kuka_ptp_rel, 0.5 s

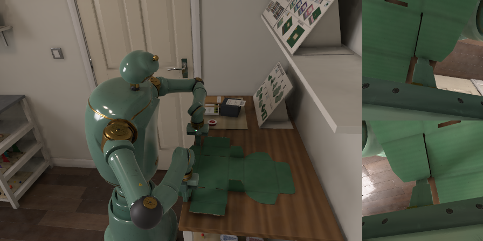R joints 82 59 -91 141 104 -108 29, 331 -220 16, -1 -3 -100, 100 -3 -1, 0. L joints 83 47 -91 136 106 -111 33, 348 168 14, 0 3 -100, -100 5 0, 0. Torso joints 237. Base. Camera 484 -972 845, -16 85 -51, 99 15 -7

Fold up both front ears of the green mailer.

R: PTP_REL {A1 -2.43, A2 7.54, A3 7.80, A4 2.12, A5 0.29, A6 14.67, A7 -13.13}
L: PTP_REL {A1 -3.33, A2 6.46, A3 8.88, A4 2.77, A5 -0.53, A6 12.12, A7 -10.96}
